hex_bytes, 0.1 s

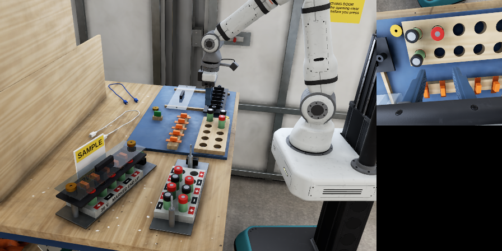R 92 526 1210, -1 100 -1, -18 -1 -98, 42. Camera 667, 1 47 88, 100 -2 0

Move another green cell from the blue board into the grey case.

81A7498568008008009EA
